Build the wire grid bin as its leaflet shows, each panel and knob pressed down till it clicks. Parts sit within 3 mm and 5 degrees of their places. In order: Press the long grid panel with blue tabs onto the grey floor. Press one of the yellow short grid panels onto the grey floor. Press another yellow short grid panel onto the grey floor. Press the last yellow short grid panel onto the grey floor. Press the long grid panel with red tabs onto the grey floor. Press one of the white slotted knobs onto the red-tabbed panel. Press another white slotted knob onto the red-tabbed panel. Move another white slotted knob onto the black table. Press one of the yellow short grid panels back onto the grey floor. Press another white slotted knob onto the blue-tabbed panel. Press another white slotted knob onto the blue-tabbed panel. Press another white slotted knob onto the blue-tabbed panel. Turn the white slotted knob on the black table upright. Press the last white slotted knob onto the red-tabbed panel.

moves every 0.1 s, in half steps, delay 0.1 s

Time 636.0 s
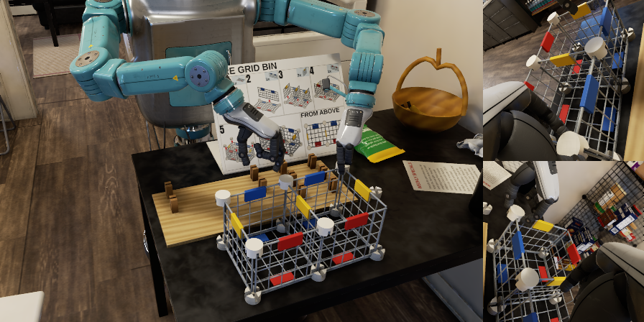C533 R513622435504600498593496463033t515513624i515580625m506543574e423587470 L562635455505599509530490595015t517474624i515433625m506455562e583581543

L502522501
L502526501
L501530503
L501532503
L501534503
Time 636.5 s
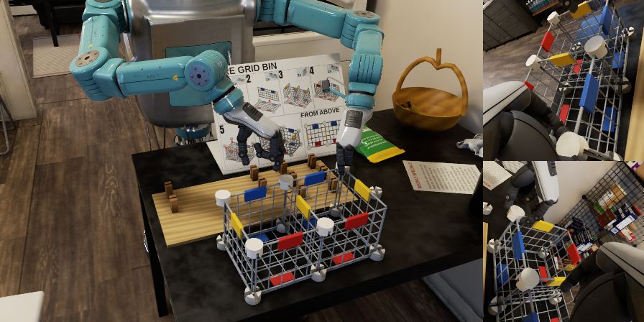C533 R513622436504600498593496463033t515513624i515580625m506543574e423587470 L562636455505600508530491595015t516475624i515435624m506455562e583582543

L500502500502500501500
hold
hold
hold
hold
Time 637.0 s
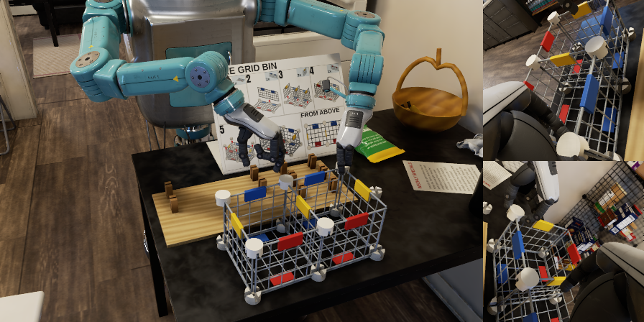C533 R513622435504600498593496463033t515513624i515580625m506543574e423587470 L562636455504600509530490595015t517475625i515435624m506455562e583582543

hold
L499504502t500486497i502511497
L499502502t499500500i500501500
L499500502t500501500i500499500
L502496501t500502500i500499500
L502474501501500498500t501502500i500499500
L504452501501498498500t500503500i500498500
L510450508496492492500t500508500i500491500m500501504
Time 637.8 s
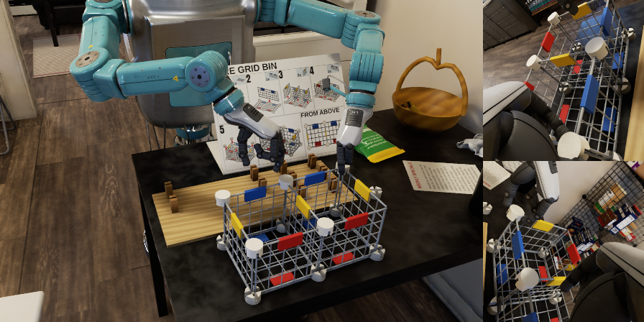C533 R513622435503600498593496463033t515513624i515580625m506543574e423587470 L562634455505599509530490595019t516477625i515431625m506455562e583581543

L519466513495484485500t499509499i500489500m500502507
L527488520492478480500m500501509
L530510522492476476500t499503500
L534528523493474472500m500499505
L534538523493474472500
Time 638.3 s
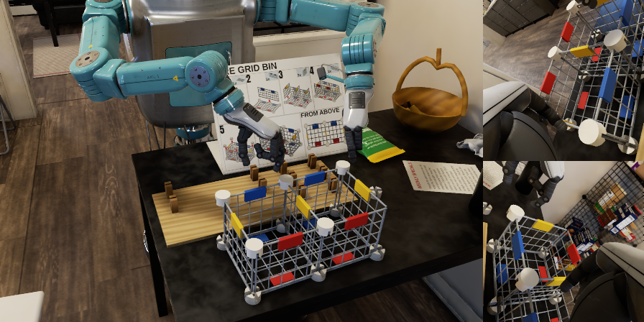C533 R513622435504600498593496463033t515513624i515580625m506543574e423587470 L568627459517598506514492599033t515487624i515421625m506457571e587577548

L534544525495474473500
L534548523498474471500e499514502
L534554523498474470500e495514492
L534556523500474470500
L535560521502474471500
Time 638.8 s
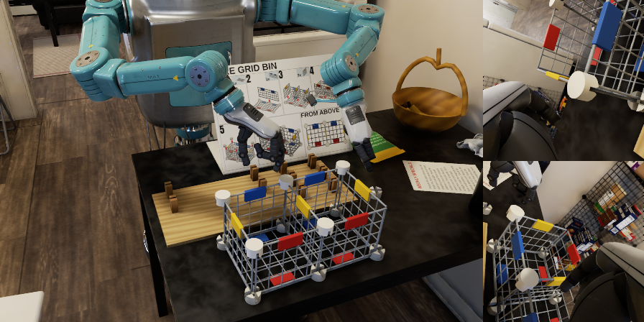C533 R513622435504600498593496463033t515513624i515580625m506543574e423587470 L577638465540591509489495599033t515487625i515420625m506456574e587580550

R500500500 L535562521502474471500
L535566521504474472500
L535568521506476472500
L528560517506480477500
L519548513504486482500
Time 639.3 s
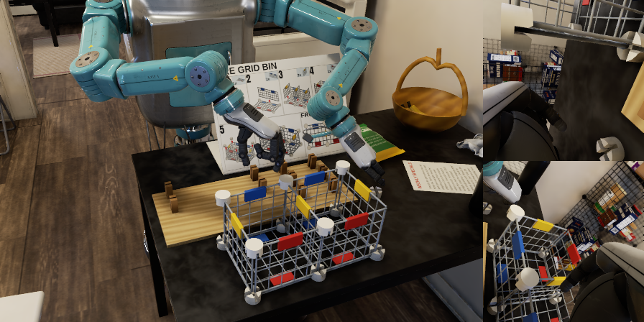C533 R513622435504600498593496463033t515513624i515580625m506543574e423587470 L587654471558578523465498594033t515487625i515420625m506456574e582589544

L509526505
L503510503
L500502500500500500500
hold
hold
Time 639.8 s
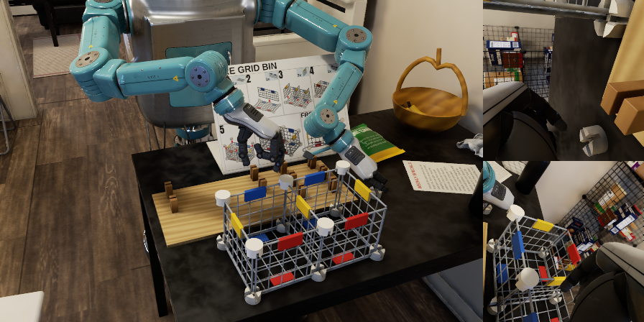C533 R513622435504600498593496463033t515513624i515580625m506543574e423587470 L590661473563573528459500591033t515487625i515420625m506456574e579593542

L501506498t500494500i500505501
L499514497
L499522497i500505500e492506493
L501526498t500495500i500507500e491506495
L501524498t500496500i500507500
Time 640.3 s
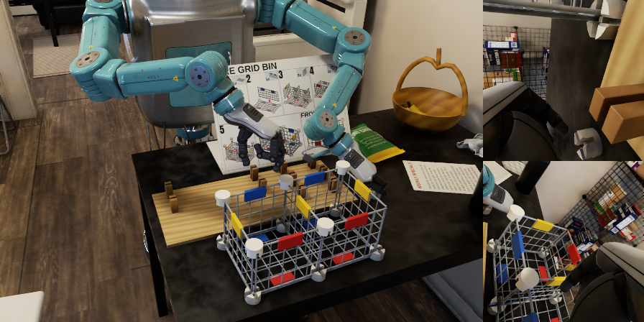C533 R513622435504600498593496463033t515513624i515580625m506543574e423587470 L590663473562573528459499591026t515482625i515425626m506456574e578595541

L498520499t500496500
L500512500t500495500i501507500
Lt500495500i501507500
Lt500499499i500503499
Lt501494499i501507498
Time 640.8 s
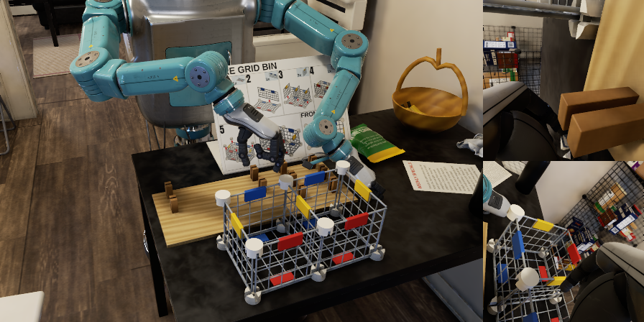C533 R513622435504600498593496463033t515513624i515580625m506543574e423587470 L590667473562573528459499591017t515477625i515433626m506456574e577596540

Lt501487497i502512496m500500497
Lt501482496i502516495
Lm500500497
Lm500500497
Lt502483496m500500497
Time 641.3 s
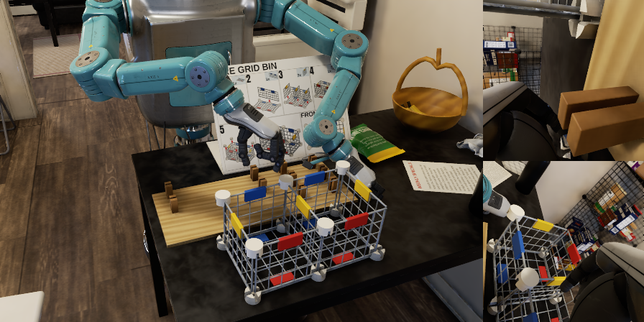C533 R513622435504600498593496463033t515513624i515580625m506543574e423587470 L590667473562573528459499591016t515476624i515435625m507456571e577596540

Lm500500497
hold
L500488500497500501500m500500497
L500468500
L499450502496500505500
L499446504496500511500m500500497
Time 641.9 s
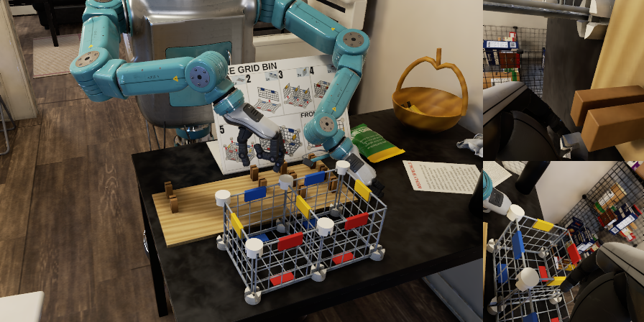C533 R513622435504600498593496463033t515513624i515580625m506543574e423587470 L590664473562573527459500591016t515476625i515435625m507456566e578595541

L502450505493498521500
L505462508488498528500
L505470510484498532500e534474546
L504478512485496535500
L503482510485496535500
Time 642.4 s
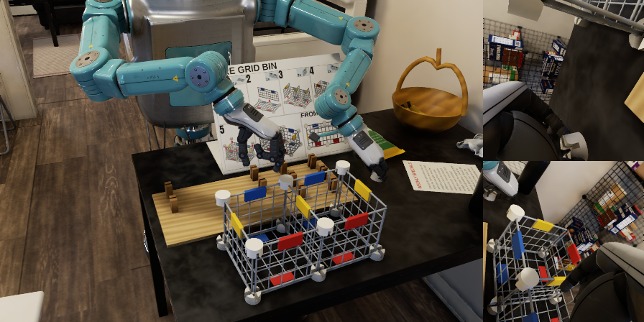C533 R513622435504600498593496463033t515513624i515580625m506543574e423587470 L590654474547586521458501591016t515476625i515435625m507456563e586588550

L505486510483498534500
L505490510483498534500
L504492512483498534500
L505494510483498534500
L507496511483496534500
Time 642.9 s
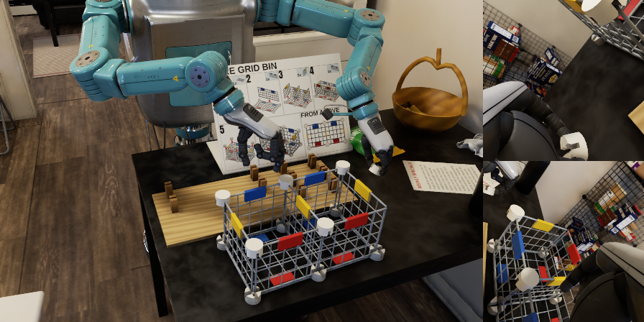C533 R513622435504600498593496463033t515513624i515580625m506543574e423587470 L590651476517598508456500590016t515476625i515435625m507456563e592586563

L507498511483496534500
L504500512483498534500
L504500512483498534500
L506502513483498534500
L507504511481496534500
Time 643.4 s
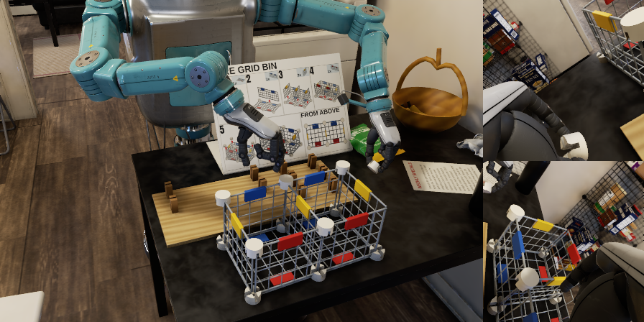C533 R513622435504600498593496463033t515513624i515580625m506543574e423587470 L590650479487599493454500589016t515476625i515435625m507456563e595586575

L505506510481496534500
L502508511481498534500
L502510511481498534500
L504514512481498534500
L505516510481498534500
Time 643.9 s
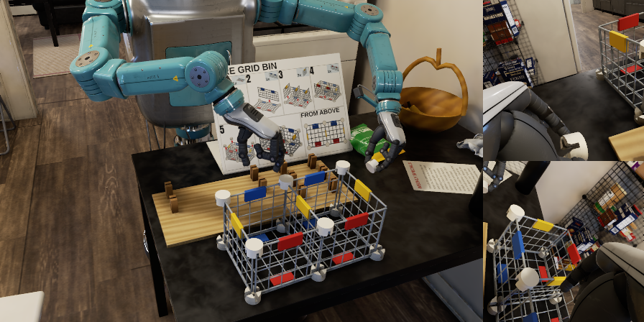C533 R513622435504600498593496463033t515513624i515580625m506543574e423587470 L589651481458588477452500588016t515476625i515435625m507456563e595587583

L503520510481496534500
L501526509481496534500
L501532509482498532500
L502542507484498526500
L501548504488498517500
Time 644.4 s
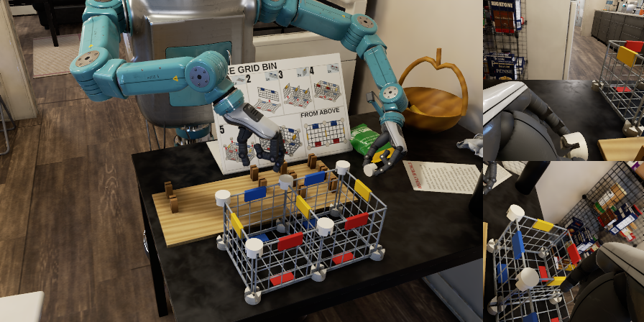C533 R513622435504600498593496463033t515513624i515580625m506543574e423587470 L590657483436567463449500586016t515476625i515435625m507456563e593598587

L499550502
L499538502e483538494
L500518500500500500500
hold
hold
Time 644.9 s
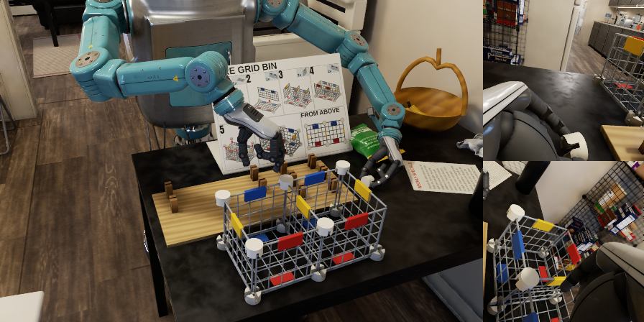C533 R513622435503600498593496463033t515513624i515580625m506543574e423587470 L590666484432560459448500586016t515476625i515435625m507456563e588609586

hold
Lt501487497i502511497m500499500
L500498500502500501500t500496499i500504499
Lt500501500i500499500m500501500
L500496500t500501500i500499500m500501500
L500486500t500502500i500498500e500500506
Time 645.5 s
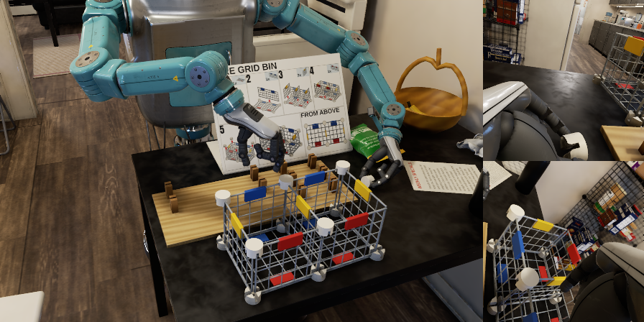C533 R513622435504600498593496463033t515513624i515580625m506543574e423587470 L590666484431560459448500586018t515477625i515434625m507455563e588609586

L500474500t500502500i500498500
L499468502t500505500i500493500m500500502
L500470500t500510500i500488500m500500506
L500482500t500507500m500500508
L500492500
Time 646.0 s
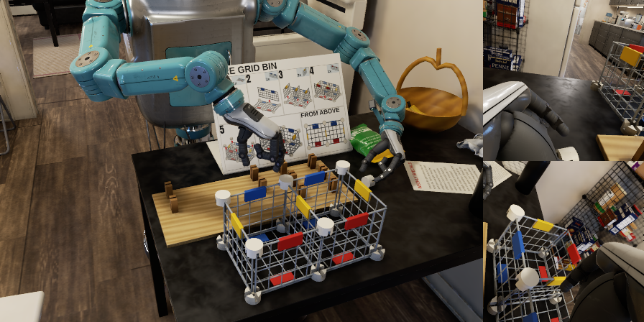C533 R513622435504600498593496463033t515513624i515580625m506543574e423587470 L590660484431560459448500586027t515483625i515426625m507456565e589606588

Lm499500505
hold
Lm500500503
hold
Lm500500501
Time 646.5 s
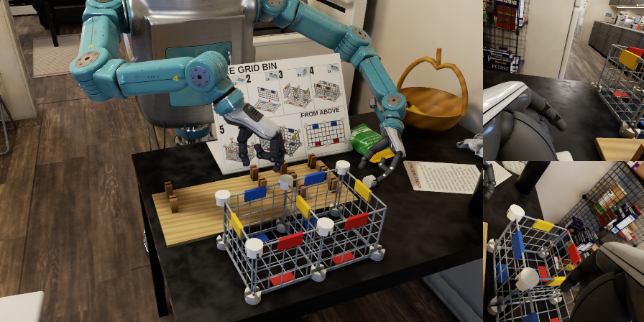C533 R513622435504600498593496463033t515513624i515580625m506543574e423587470 L590659484431560459448500586034t515487625i515420625m506457573e590605588

L500500500501502496500
L498500499506502489500
L496498499511500481500
L497496497516498474500
L497496497517500470500
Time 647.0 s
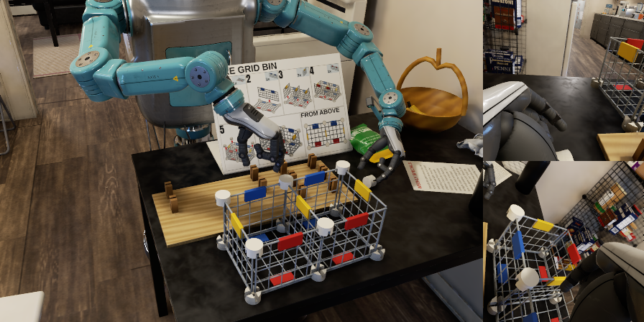C533 R513622435503600498593496463033t515513624i515580625m506543574e423587470 L589659484437569463449500586034t515487625i515420625m506457574e591602588

L496496499520500469500
L496496501520500467500
L496496499521500465500
L497498497521500465500
L497498497519498466500
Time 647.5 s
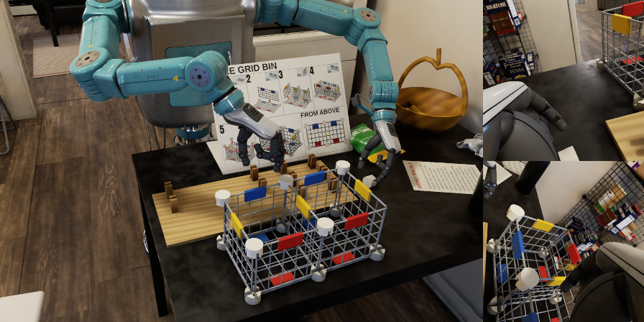C533 R513622435503600498593496463033t515513624i515580625m506543574e423587470 L589659484460589477449499586034t515487625i515420625m506457574e595591584

L497498497519498466500
L495498496519500464500
L495498496521500465500
L495500496520500467500
L495500496520500467500
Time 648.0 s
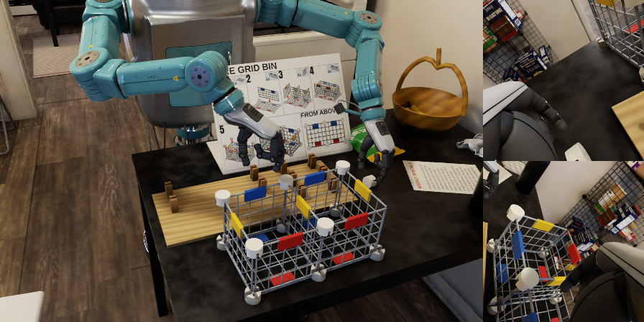C533 R513622435503600498593496463033t515513624i515580625m506543574e423587470 L589659484490599494448500585034t515487625i515420625m506457574e594591578

L493500495519500466500
L492502497519500466500
L494502498521500465500e487502448
L495502496521500465500
L495502496520500467500
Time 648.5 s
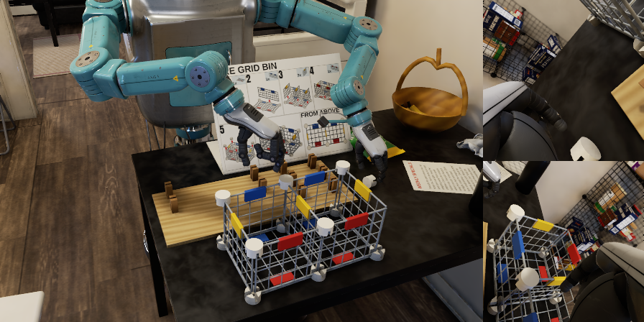C533 R513622435503600498593496463033t515513624i515580625m506543574e423587470 L589659484520597512448500586034t515487625i515420625m506457574e592593567

L494504498520500467500
L494502498520500467500
L492504497520500467500
L495504496520500467500
L495504496518500468500
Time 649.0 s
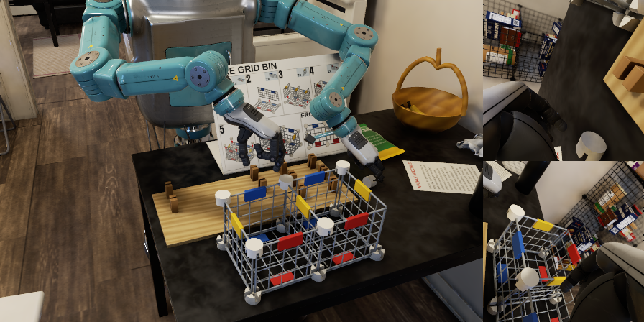C533 R513622435503600498593496463033t515513624i515580625m506543574e423587470 L588659483547584528448500586034t515487625i515420625m506457574e586596554

L496502499513500475500
L498502499510500484500
L500502500505500491500
hold
hold
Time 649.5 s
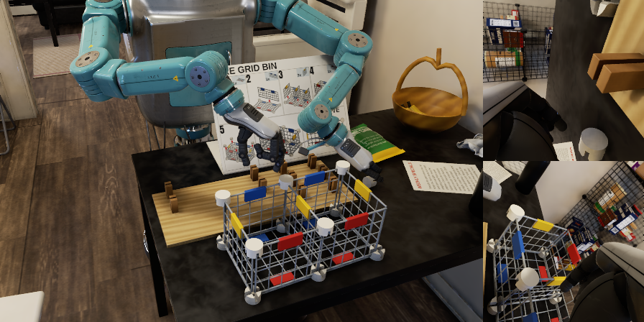C533 R513622435503600498593496463033t515513624i515580625m506543574e423587470 L588659483560572536448501586034t515487625i515420625m506457574e581598547

Le502488494
Le502474488
Le502462484
Le499460480
Le496458477
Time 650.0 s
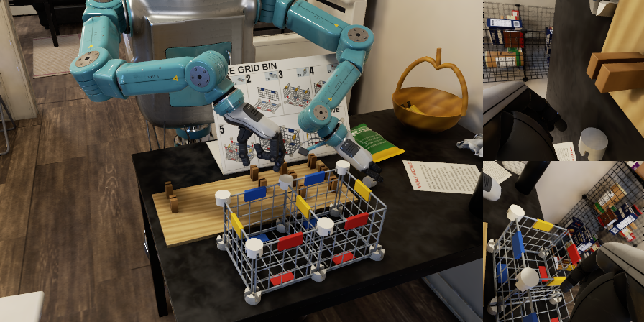C533 R513622435504600498593496463033t515513624i515580625m506543574e423587470 L589659483560572536448501586034t515487625i515420625m506457574e581594545

Le494458476
Le493468483
hold
hold
hold
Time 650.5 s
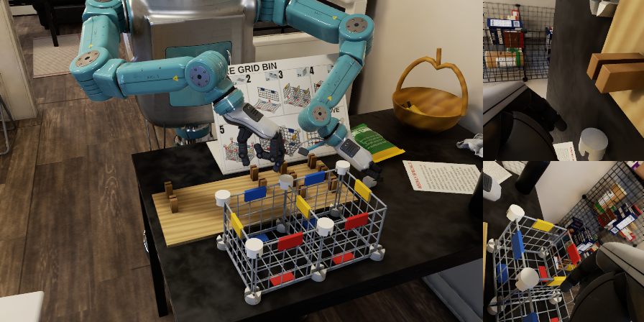C533 R513622435504600498593496463033t515513624i515580625m506543574e423587470 L588659483560572536448501586034t515487625i515420625m506457574e580585540

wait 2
L500508500t500495500i500505500
L500516500
L500522500501498503500t500495500i500505500
L500526500t500496500i500505500
L500524500t500496500i500505500
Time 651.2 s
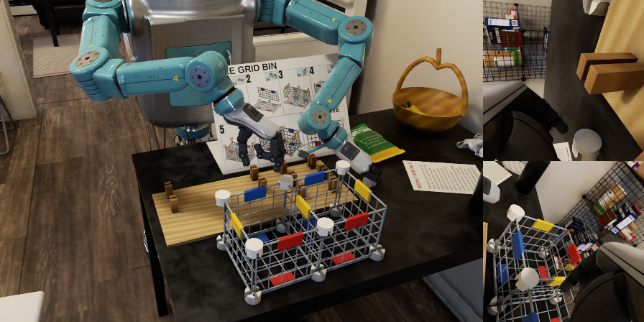C533 R513622435504600498593496463033t515513624i515580625m506543574e423587470 L588662483559572536448500585027t515483625i515424625m506457574e579587540

L498520499t500496500i500505500
L500512500t500496500i500505500
L500504500t500495500i500505500
Lt500495500i500506500
Lt500495500i500506500
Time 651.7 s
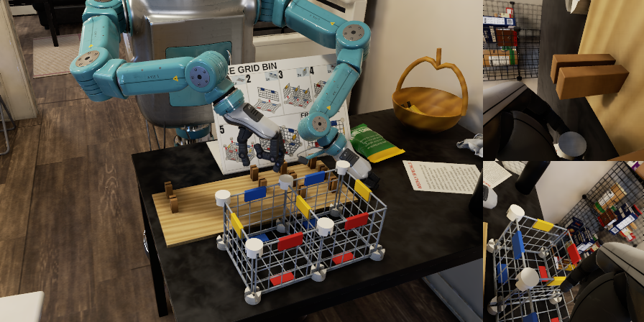C533 R513622435504600498593496463033t515513624i515580625m506543574e423587470 L588666483559572537447499585018t515477625i515431626m506457574e578590539

Lt500497499i501504499
Lt500491497i501510497m500500498
Lt501485495i502515495m500500497
Lt501483496m500500497
Li502515496m500500497
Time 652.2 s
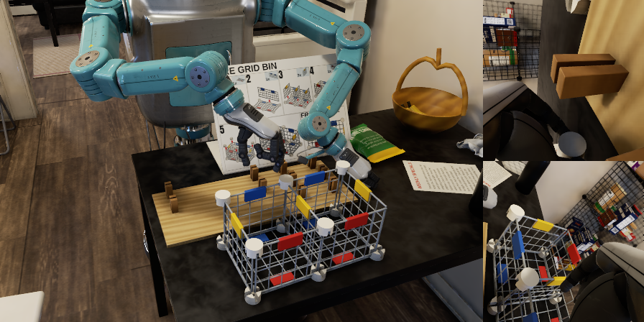C533 R513622435504600498593496463033t515513624i515580625m506543574e423587470 L588666483559572537447499585015t515475624i515434625m506457573e578590539

L500490500m500500497
L500472500501500498500m500500497
L500460500497502501500m500500497e514472507
L500462500492502510500e523468519
L504470501488502521500m500500497
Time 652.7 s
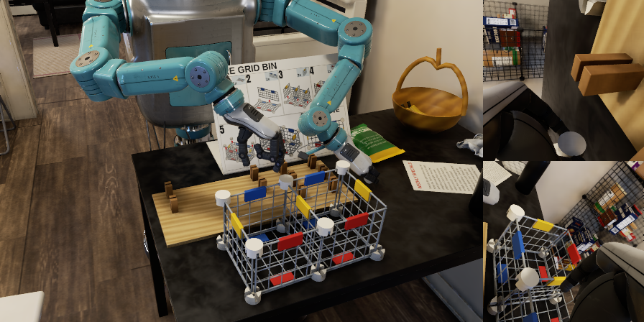C533 R513622435504600498593496463033t515513624i515580625m506543574e423587470 L588662483559572536448500585015t515474624i515433625m506456568e580587540

L506478502486502527500
L506484502483502530500m500500497
L504488499482502532500
L504490501481502534500
L506492502482502532500m500499499
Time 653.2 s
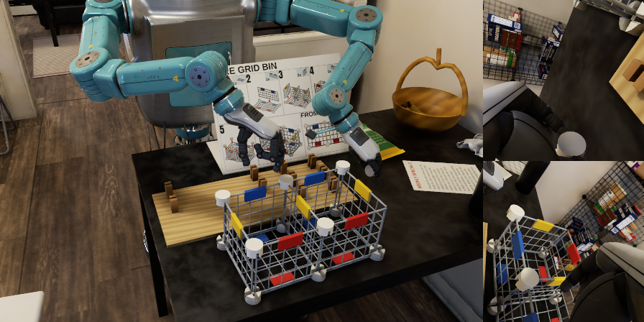C533 R513622435504600498593496463033t515513624i515580625m506543574e423587470 L589657483541588524450500586015t515474624i515433625m506456564e588582552

L506494502482502532500
L506496502482502532500
L506498502481502534500e516494549
L506498502481502534500
L506498500482502532500
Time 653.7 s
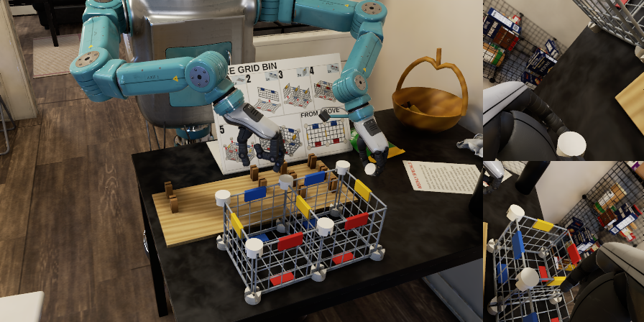C533 R513622435504600498593496463033t515513624i515580625m506543574e423587470 L589656483513599508451500587015t515474624i515433625m506455563e593581565

L506500500482502532500
L506502502481502534500
L506504502481502534500
L506504502484502532500
L506506502484504532500
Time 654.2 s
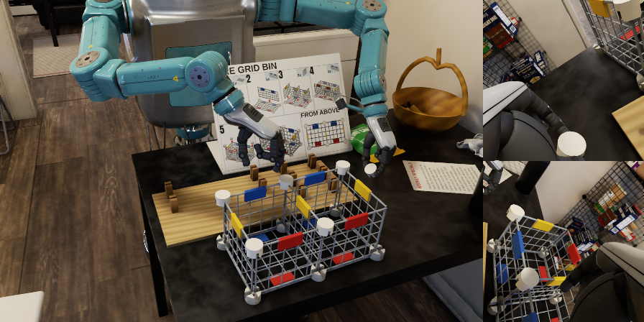C533 R513622435504600498593496463033t515513624i515580625m506543574e423587470 L589656483484598492453500588015t515474624i515433625m506455563e596581575

L506506502484504532500
L506506502484502532500
L506508500484500532500
L506510500485502531500
L504516499486502527500
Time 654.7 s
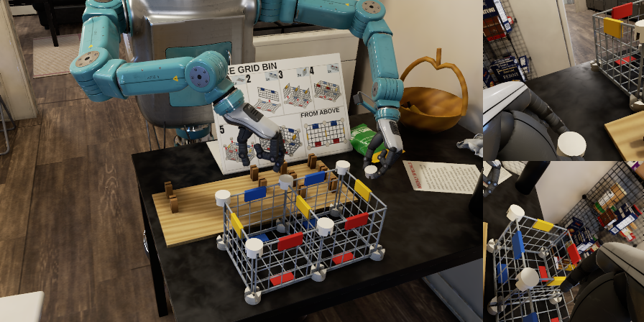C533 R513622435504600498593496463033t515513624i515580625m506543574e423587470 L589657482456587479455499589015t515474624i515433625m506455563e596584579

L502526501489502519500
L500536500493500512500
L498542499496500505500
L498536499
L498520499
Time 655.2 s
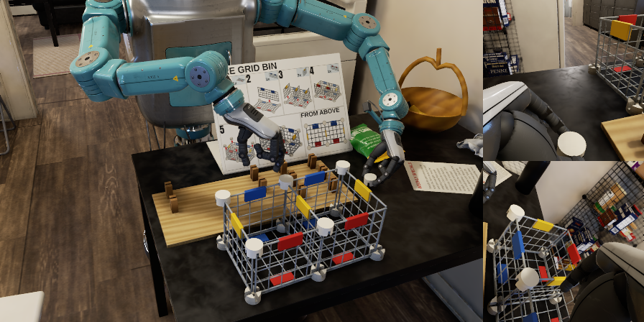C533 R513622435504600498593496463033t515513624i515580625m506543574e423587470 L590664482444578473456500590015t515474624i515433625m506455563e593595580

L500506500
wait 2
Lt501488497i502513496
L500498500t500495499i501505499
Lt500501500i500499500
L500496500t500501500
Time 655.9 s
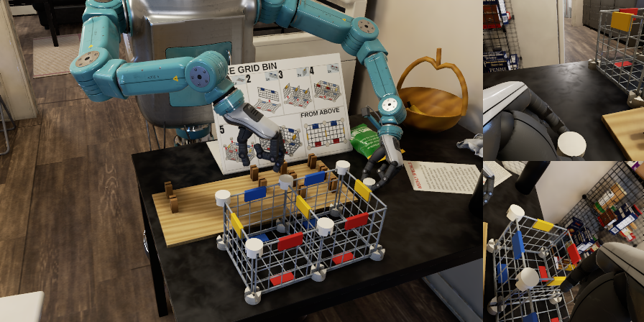C533 R513622435504600498593496463033t515513624i515580625m506543574e423587470 L590667482444578472456500590016t515475624i515433625m506455563e593597579

L500486500t500502500i500498500
L500474500t500502500i500498500
L500468500t500505500i500494500m500500501
L500468500t500510500i500490500m500501505
L499480502i500490500m500500506
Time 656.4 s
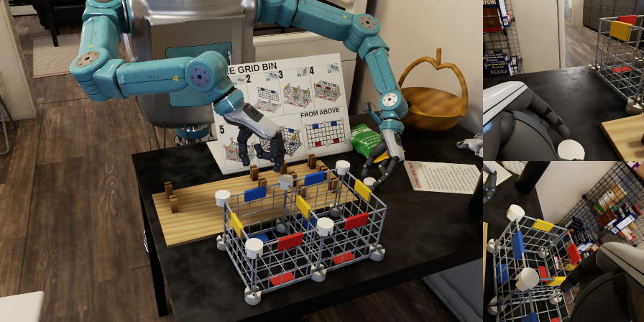C533 R513622435504600498593496463033t515513624i515580625m506543574e423587470 L590662482444578472456500590021t515478624i515429626m506455563e594594581

Lm500500506
L498500499i500498500m500500506
Lm500501505
hold
L501500498501504498500
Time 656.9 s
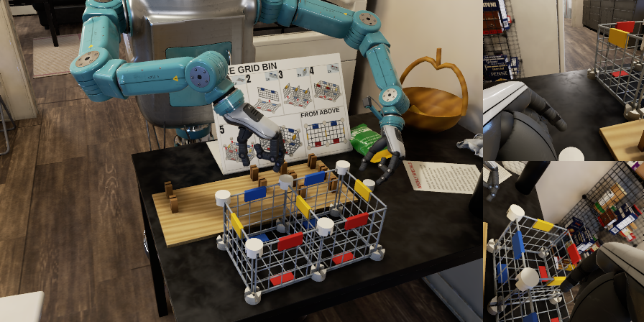C533 R513622435504600498593496463033t515513624i515580625m506543574e423587470 L589660482444578472456500590034t515487624i515420626m506456573e594592581

L499500497503508491500
L497498497504514482500
L497498497503520475500
L497498497501524473500
L497500497502526471500
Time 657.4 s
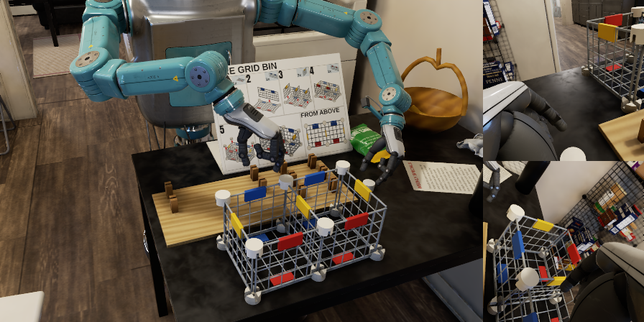C533 R513622435504600498593496463033t515513624i515580625m506543574e423587470 L589660482450584479465503594034t515487624i515420626m506457574e594591579

L495498496500526470500
L494500498499526472500e502484490
L496498499498522476500
L497500497499518480500
L498500499498512487500
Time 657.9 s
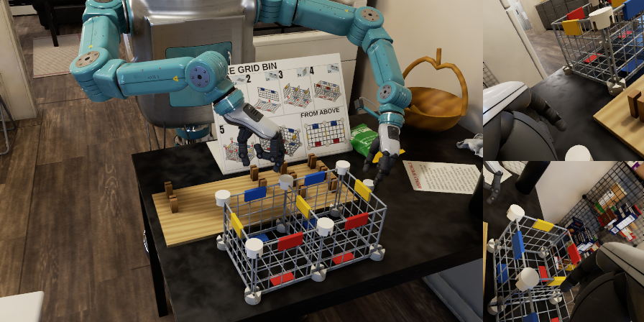C533 R513622435503600498593496463033t515513624i515580625m506543574e423587470 L589660482469594488488509599034t515487624i515420626m506457574e595588576

hold
L500500500
hold
hold
L500508500500498500500t500497500i500503500
L499516502500496500500t500495500i500505500
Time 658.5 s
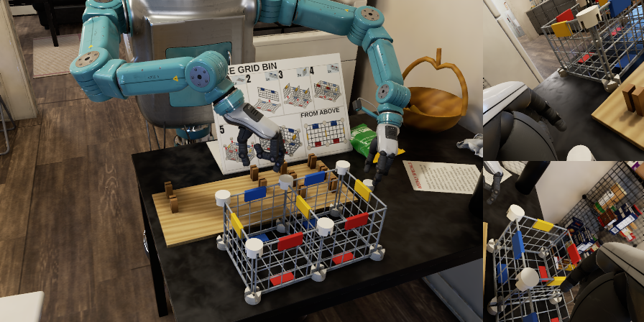C533 R513622435504600498593496463033t515513624i515580625m506543574e423587470 L589660481474596489494510599034t515487624i515420626m506457574e595588576

L499524502t500495500i500505500
L500526500498496499500t500495500i500506500
L500524500t500496500i500506500
L499520502t500496500i500506500
L500512500t500496500i500506500
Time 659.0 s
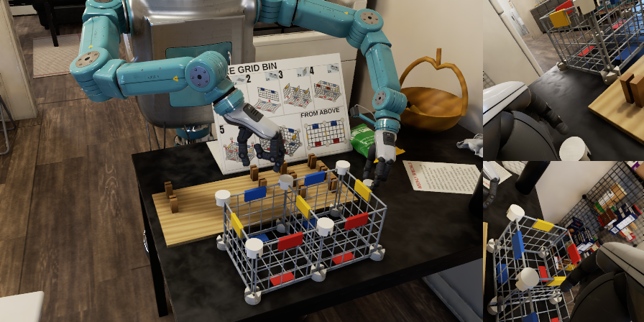C533 R513622435504600498593496463033t515513624i515580625m506543574e423587470 L589665482475596488491510599024t515481624i515427626m506457574e594590575

Lt500496500i500506500
Lt500496500i500506500
Lt500495500
Lt500495499i501506498
Lt501489497i502512496m500500497
